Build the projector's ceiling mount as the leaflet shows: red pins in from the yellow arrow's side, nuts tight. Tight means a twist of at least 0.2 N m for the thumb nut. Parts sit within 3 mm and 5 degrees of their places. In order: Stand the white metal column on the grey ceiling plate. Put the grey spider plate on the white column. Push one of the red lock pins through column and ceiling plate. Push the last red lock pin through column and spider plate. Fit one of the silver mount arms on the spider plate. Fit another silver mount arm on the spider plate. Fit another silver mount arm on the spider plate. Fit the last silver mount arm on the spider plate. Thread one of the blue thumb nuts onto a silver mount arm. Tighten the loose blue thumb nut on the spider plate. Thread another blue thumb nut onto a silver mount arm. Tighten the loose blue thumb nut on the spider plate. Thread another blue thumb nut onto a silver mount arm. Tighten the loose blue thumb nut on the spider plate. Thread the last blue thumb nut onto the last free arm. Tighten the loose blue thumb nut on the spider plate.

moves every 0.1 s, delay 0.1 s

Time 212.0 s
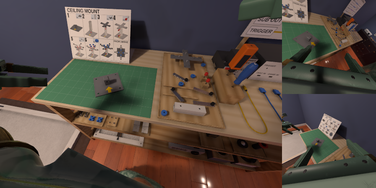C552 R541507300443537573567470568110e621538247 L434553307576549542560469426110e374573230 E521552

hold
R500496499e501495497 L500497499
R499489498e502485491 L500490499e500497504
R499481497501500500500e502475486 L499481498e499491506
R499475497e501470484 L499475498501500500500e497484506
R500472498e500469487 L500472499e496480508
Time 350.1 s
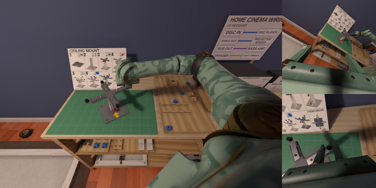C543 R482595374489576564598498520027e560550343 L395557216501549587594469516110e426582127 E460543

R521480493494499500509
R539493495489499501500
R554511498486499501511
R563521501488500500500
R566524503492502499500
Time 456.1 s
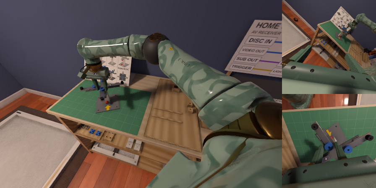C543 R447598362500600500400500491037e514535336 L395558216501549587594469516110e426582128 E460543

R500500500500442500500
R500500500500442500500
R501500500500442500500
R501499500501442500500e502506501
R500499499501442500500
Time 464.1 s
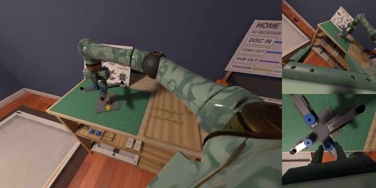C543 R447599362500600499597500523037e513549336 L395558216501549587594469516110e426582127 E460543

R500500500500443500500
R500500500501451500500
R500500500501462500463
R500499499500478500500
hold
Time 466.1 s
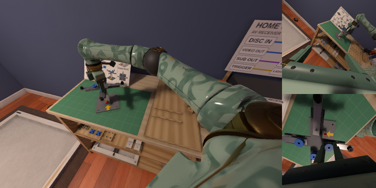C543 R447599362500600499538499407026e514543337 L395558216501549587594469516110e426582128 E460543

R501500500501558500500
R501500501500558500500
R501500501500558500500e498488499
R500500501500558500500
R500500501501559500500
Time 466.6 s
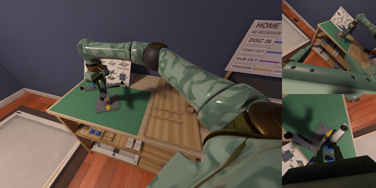C543 R447599362500600499437499422026e514538337 L395558216501549587594469516110e426582128 E460543

R500500501501558500500
R501500501500558500500
R501500501500558500500
R501500501500558500500e495486497
R500500500500558499500
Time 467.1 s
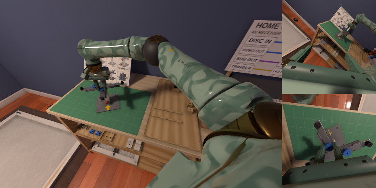C543 R447599362500600499404500528026e513532336 L395558216501549587594469516110e426582128 E460543

R500500501501557499500
R501500501501550500500
R501500500501539500500
R501500500500522500500
hold
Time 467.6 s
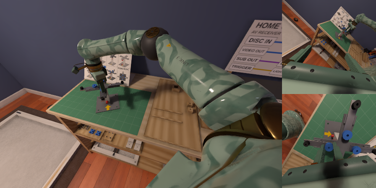C543 R447599362500600500452500588026e512528334 L395558216501549587594469516110e426582128 E460543

hold
R501500500500500500511
hold
hold
hold
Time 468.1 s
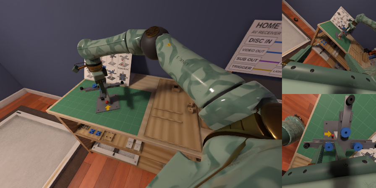C543 R447599362500600500453500588037e512528334 L395558216501549587594469516110e426582128 E460543

R500499500500497500500
R500499500500485500500
R500500500500471500500
R500500500500456500500
R500500499500447500500
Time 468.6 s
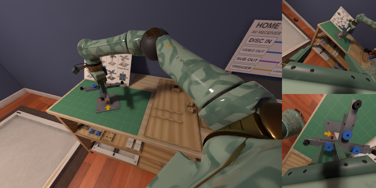C543 R447599362500600499422500563037e512531335 L395558216501549587594469516110e426582128 E460543

R501500499500443500500
R500499500500442500500e501506501
R500499500500442500500
R500500499501442500500
R500501500501442500500
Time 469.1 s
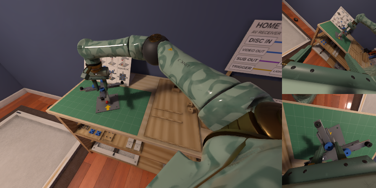C543 R447599362500600499404500473037e514536336 L395558216501549587594469516110e426582128 E460543

R500500500500442500500
R501499500500442499500
R501499500500442500500
R500500500500442500500
R500501500500442500500e500506500
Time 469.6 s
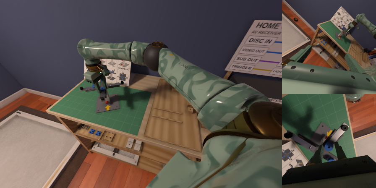C543 R447599362500600499477499403037e514542337 L395558216501549587594469516110e426582128 E460543

R500500499500441500500
R500499499500442500500
R500499499501442500500
R500499500501442500500
R500500500500442500500
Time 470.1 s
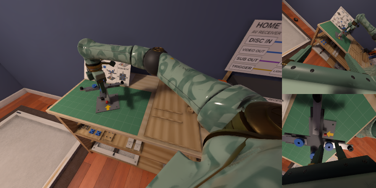C543 R447599362500600500581500442037e514546337 L395558216501549587594469516110e426582128 E460543

R500500500500442500500
R501500500500442500500
R501500499500442500500e500505499
R500499500501442500500
R500499500500443500500
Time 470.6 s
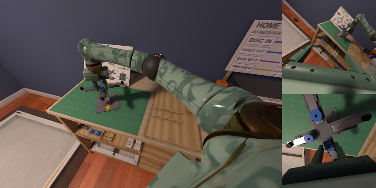C543 R447599362500600500594500533037e513550336 L395558216501549587594469516110e426582127 E460543

R500500500500451500500
R500500500500462500463
R500500499500478500500
hold
hold
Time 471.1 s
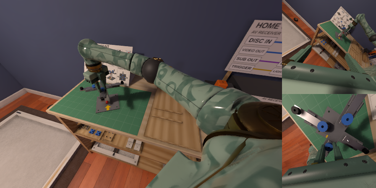C543 R447599362501600500552500585024e513552335 L395558216501549587594469516110e426582128 E460543

R500499499500502500500
R500499500500515500500
R500499500500530500500
R501500500500544500500
R501500500501553500500
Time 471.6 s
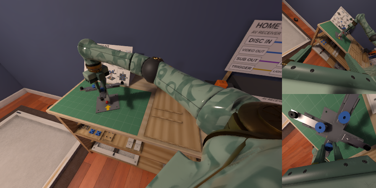C543 R446599362501600499575500566024e513551336 L395558216501549587594469516110e426582128 E460543

R501500500501557500500
R501500500500558500500e502490502
R501500500500558500500
R501500500500558500500
R500500500500558500500
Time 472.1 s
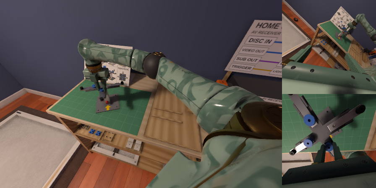C543 R447599362500600500591500458024e514547337 L395558216501549587594469516110e426582128 E460543

R500500500500558500500
R500500500500558500500
R501500500500558500500e500489501
R501500500500558500500
R501500501500558500500
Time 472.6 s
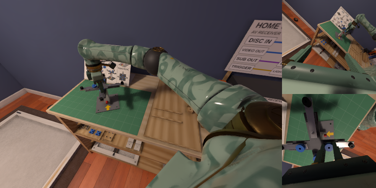C543 R447599362500600500507500400024e514542337 L395558216501549587594469516110e426582128 E460543

R501500501500558500500
R500500501500559500500
R500500501500558500500
R501500501500558500500e498489499
R501500501500558500500
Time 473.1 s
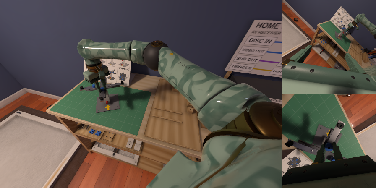C543 R447599362500600499422500437024e514537336 L395558216501549587594469516110e426582128 E460543

R501501501501559500500
R501501501501558500500
R501501501500558500500e497488497
R500500501500558500500
R500500501500557500500
